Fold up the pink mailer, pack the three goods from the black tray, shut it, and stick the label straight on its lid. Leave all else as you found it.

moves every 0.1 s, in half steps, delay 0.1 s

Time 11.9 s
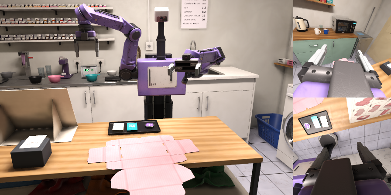C517 R420534560500600500400500495094e479503615 L530539466464509407407503536094e600539584

L375530562484564491500e488534484
L385562568498562483500e488534484
L401590568508556474500e489534487
L421612565517548466500e489532487
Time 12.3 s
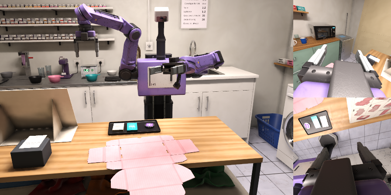C517 R420534560500600500400500495094e478503615 L510541474435500424425512565094e598544582

L444630558524538458500e488532489
L468638548527526453500e488528489
L493642533529514450500e489530491
L514640520528502447500e489528491
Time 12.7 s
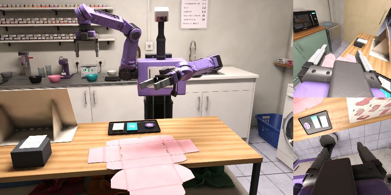C517 R420534560500600500400500495094e478503615 L499561484421523443446517582094e596549580

L533630507525492448500e489528491
L549620496521482447500e488524493
L561604486514474451500e490522494
L569588480511470453500e488522493
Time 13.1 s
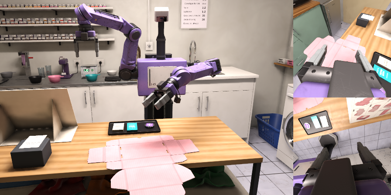C517 R420534560500600500400500495094e479503615 L503583487433553448450519584094e595553578

L572572475505466459500e491520495
L571554472500466463500e491520495
L570542471497464468500e490514497
L564528472495466472500e493512500
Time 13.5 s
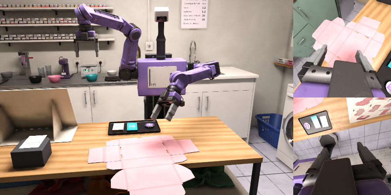C517 R420534560500600500400500495094e478503615 L514596483458569441441529576094e593557578

L559518474492468477500e492512498
L552510477490474481500e495510497
L543506481490478485500e497508498
L534502485493482489500e496504500
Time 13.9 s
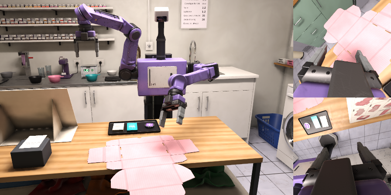C517 R420534560500600500400500495094e479503615 L524600478480571433434541563094e592559577

L524502491493486492500e497508498
L515500495e498502499
Le499504497
hold
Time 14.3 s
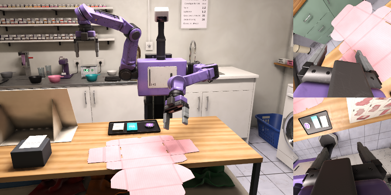C517 R420534560500600500400500494094e478503615 L529601476489569429431547555094e592560577

hold
hold
hold
R500502500 L500500500
R498508499503500499500
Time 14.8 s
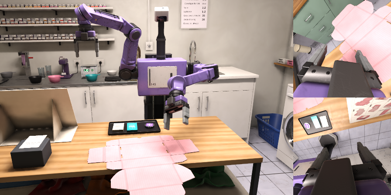C517 R420534560500600500400500495094e479503615 L529601476490569428431547555094e592560577

R496518500509498501500e489500496
R492532498516496500500e481500494
R489548496522492501500e473500491
R485562494529490503500e466500487
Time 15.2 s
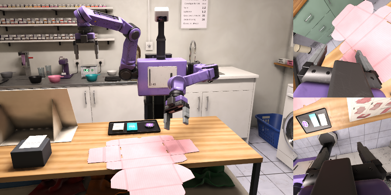C517 R419537560500600505400500493094e477503615 L529601476490569428431547555094e592560577

R483572493532486504500e460502486
R483580493535480506500e453502485
R484584488536474509500e447504484
R485586482535468511500e441506482
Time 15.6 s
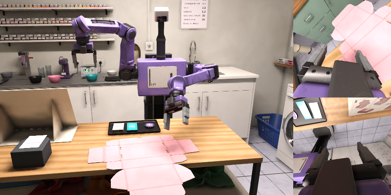C517 R417549559496597524401500485094e471503612 L529601476490569428431547555094e592560577

R488586472533460514500e435510481
R490582462530454517500e430512481
R495576449521446519500e427514483
R502566432511440520500e426518485
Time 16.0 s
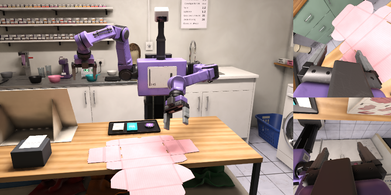C517 R415564554481590539407497463094e461505609 L529601476490569428431547555094e592561577

R512556415500436521500e424522489
R528544394486436520500e423526486
R547534377472438516500e424530484
R571522363458444508500e428536482
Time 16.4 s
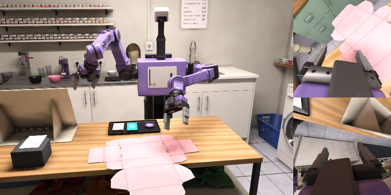C517 R417573540458586529427487433094e448508606 L529601476490569428431547555094e592561577

R592514359447454500500e434542478
R613506359439468490500e439548474
R624498368434480478500e445550471
R628490377432494466500e448554470
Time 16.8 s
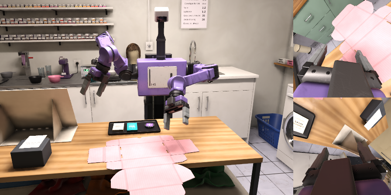C517 R432576517455589493445466423094e437515602 L529601476490569428431547555094e592561577

R623482390433506452500e450556474
R611476402434518442500e451558477
R596470417439528433500e451558481
R578466427446536430500e453558485
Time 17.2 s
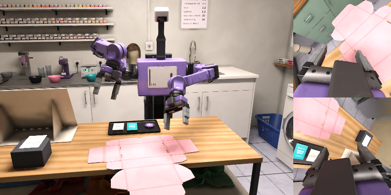C517 R452573499478589460432456441094e430523597 L529601476490569428431547555094e592560577

R559462437454540428500e456556489
R541462448463540428500e461552492
R528464456469536434500e465546496
R515470465477532443500e470540499
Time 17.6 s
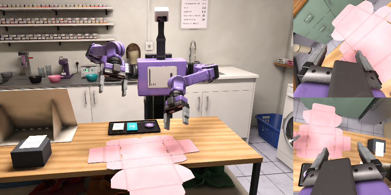C517 R462566489501580440408477468094e423532595 L529601476490569428431547555094e592560577

R508474474484524456500e478532499
R503482483489516471500
R502490492493508484500
hold
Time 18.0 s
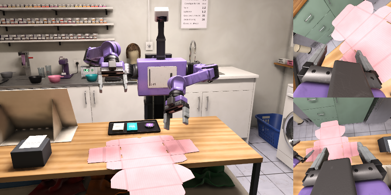C517 R463562484511573432402498482094e419538594 L529601476490569428431547555094e592560577

R502498501499502497500
hold
hold
R500500500
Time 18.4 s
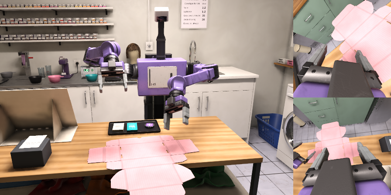C517 R463562484512572432401500483094e419538595 L529601476490569428431547555094e592560577

R499510495 L503502499501496503500
R490546473 L511512493503480511500
R482588451 L521526487506464522500
R476620433e514546464 L528536484507450532500
R473634427500500500460e518558457 L532542481508446534460
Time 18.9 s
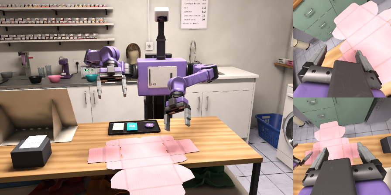C517 R462570480512572432401500483094e419540593 L531603475494570429422541547094e591561577

R473636427497500501460 L532540481505444535460
R473634427497500501460 L532538484503444534460
R473632427497500501460 L532538484502444533460
R473632427500500500460 L532538484499444534460
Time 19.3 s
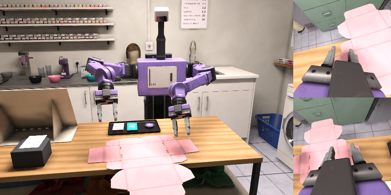C517 R458592467512572432401500483037e423549586 L536610472502571430404522520027e588564577

R474632425500500500478 L533538482499442534486
R475624431 L530536485498446531500e473526503
R483586453497500501500 L522524490497462521500e479522500
R491546476
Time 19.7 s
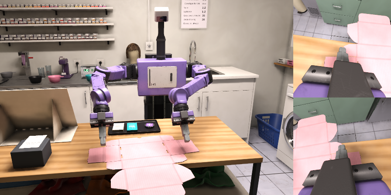C517 R453613455512573432401500483000e434562577 L542616469510572432401503488000e583567576

hold
hold
hold
hold
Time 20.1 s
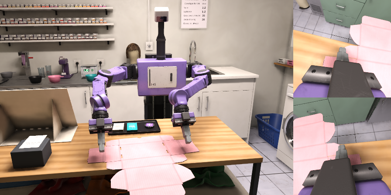C517 R453617454512572431401500483000e438567574 L542617469512572431401500483000e582569577

hold
L500500500
hold
R499498502
hold
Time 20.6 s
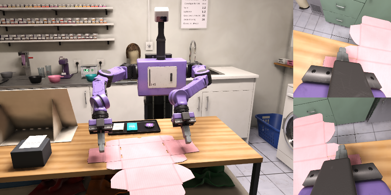C517 R453617454511572431401500483000e438567574 L542617469512572431401500483000e582569577

hold
hold
R500520500 L500522500
R500542500 L500544500
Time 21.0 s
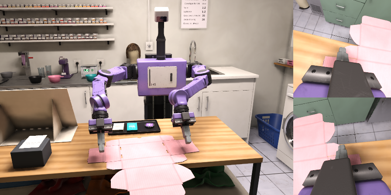C517 R452617454511572431401500483000e438567575 L542617469512572431401500483000e582569577

R500564500 L499564497
R501568498501500498500 L499566497
R503556499 L499556497502500501500
R502540501 L500540500
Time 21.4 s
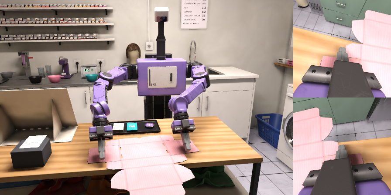C517 R452626454512572432401500483000e440571574 L542627468512572431401500483000e580573577

hold
hold
R500504500
hold
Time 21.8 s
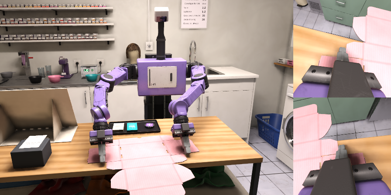C517 R453630454512572431401500483000e441574574 L542630468512572431401500483000e578575577

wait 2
R512502502 L512504507
R528500507e491490504 L526502510
R555498513e490482506 L552502514e576488495
R580498518502500501500e496476500 L576500516e592488500
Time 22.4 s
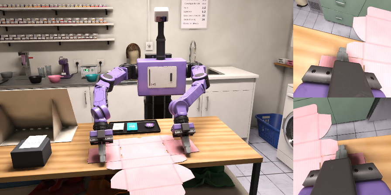C517 R453630454512572431401500484000e440573574 L543630469511572431401500484000e581574577

R595498520500502500500e505472496 L595500515500502500500e606486503
R599498520 L602500515e603484509
R596498521500502500500 L599500515501502498500e594486512
R595500520 L597500516e587490517
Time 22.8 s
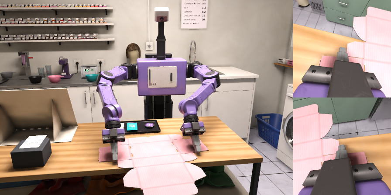C517 R467629457511572431401500484000e441569574 L556630471510572431401499484000e597572577

R596500521500502500500 L599500515e586494524
R596500521 L598500514502502501500e580490525
R596500521500502500500 L595502515e575490527
R595498520 L595500515e571490529
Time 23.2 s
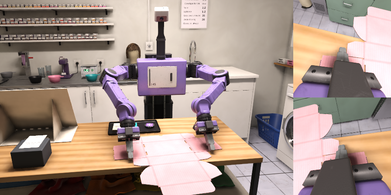C517 R483630460510572431401500485000e446565572 L572630474510572431401500485000e611571580

R597500519 L595500515500502500500e568494530
R597500519500502500500 L599500515e567498532
R599498520 L598502514e561500535
R598498522500502500500 L597500516e558500536
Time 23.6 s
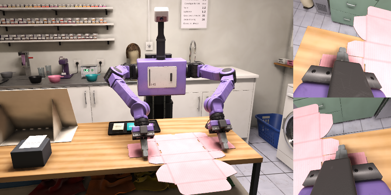C517 R498630464510572431401500486000e454563571 L588630477509572431401500486000e622569586

R593498526 L596500518501502498500e554500538
R592500529503502499500 L595502522
R588502536 L590502528503502499500
R582502542503502499500 L584502534
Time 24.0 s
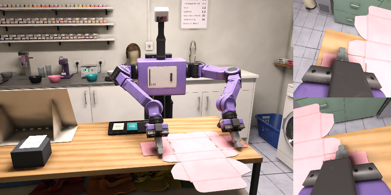C517 R514629468509572431401500487000e463562570 L603630480509572431401500487000e632569592

R576502548503502499500 L578502540504502500500
R571502552504502500500 L574502544504502500500
R568502555 L573502549504502500500
R567502557506500501500 L571502550504502500500e547504555
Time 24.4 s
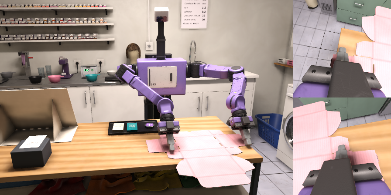C517 R527629475508573432401500489000e470559571 L617630486508573432401500488000e640568599

R567502557e529488505 L571502550
R564502553504502500500e529494505 L565500547504500500500
R547502538 L547500534504500500500
hold
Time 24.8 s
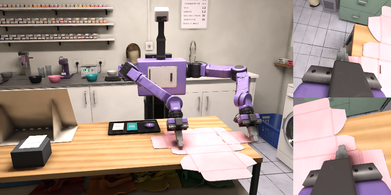C517 R538629484507575434401500489000e475557572 L628630494507575434401500489000e648569609

R508502507
hold
hold
hold
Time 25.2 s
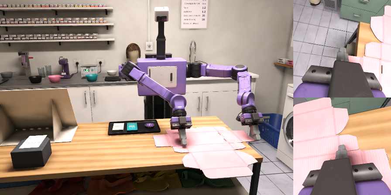C517 R541629487507575434401500490000e477556572 L631630497507575435401500489000e649568611

hold
R486486497 L500500496500502500500
R467472493 L500500493
R436470487 L499500490500504500500
R413484487502502501500 L498500492
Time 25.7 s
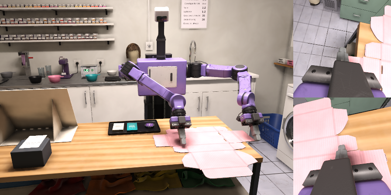C517 R540628487507575434401500490000e475555572 L632630496507576435401500490000e649568611

R412506489e438488499 L499500495
R429522492e451504497
R459524495500502500500
R483520497
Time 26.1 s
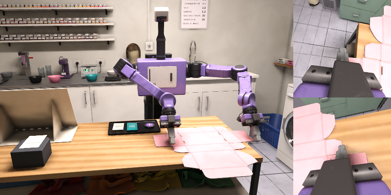C517 R526627485506575434400500490000e465552572 L631630495506576435400500491000e648569610

R504510500 L500500500
R521504503
R536502505
R546500508
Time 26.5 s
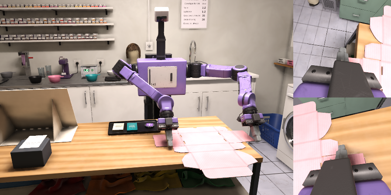C517 R525629484506575434400500491000e465553571 L631630495506576435400500491000e648568610

R551500508
R557498509
R560498509
R557498509
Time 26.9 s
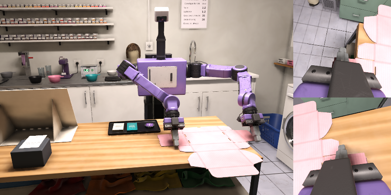C517 R533630486506575434400500491000e471554572 L631630495506576435400500491000e648569610

R540500507
hold
hold
hold
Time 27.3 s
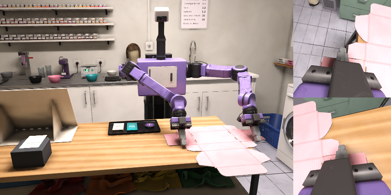C517 R541630487506575434400500491000e478556572 L631630495506576435400500491000e648569610

hold
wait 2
R498500499
hold
hold
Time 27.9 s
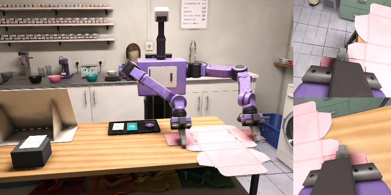C517 R541630487506575434400500491000e478556572 L631630495506576435400500491000e648569610

R498500515503498499500e485496498 L498500515502500501500
R496500532507498500500e479484500 L497500533504498500500
R494500552509498501500e469476501 L494500550506498501500
R493500565511498501500 L494498559509496501500
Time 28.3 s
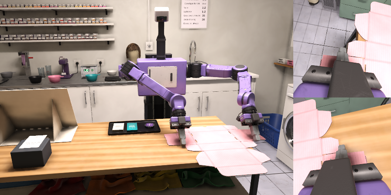C517 R540630489506576436400500490000e476555572 L631630498506576436400500490000e649568611

R492502578513498501500 L492500574513498501500
R490504589517498503500 L490500586515498502500
R488506597519500504500e469462510 L490502598518500501500
R490506602519500504500e473464510 L490502602517500503500
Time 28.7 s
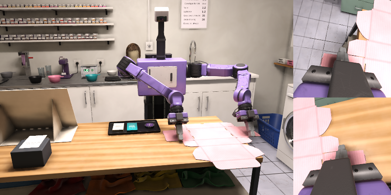C517 R539629502507581441401500489000e471549573 L630630510506581441401500489000e653567618

R490506602518500501500e472468509 L489504604520500502500
R490506602518500501500e475466511 L489502604520500502500
R489506600520500502500e477470512 L489502604520500502500
R490506602520500502500e481472512 L489502604520500502500
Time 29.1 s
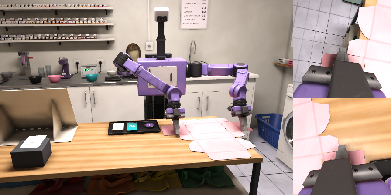C517 R537630518506586449401500489000e466543575 L628630527506586449401500489000e657567629

R490506602520500502500e484474512 L489502604520500502500
R490506602519500504500e486474513 L489502604520500502500
R488506601519500504500e487476511 L489502604518500501500
R488506601519500504500e489478512 L490502602518500501500
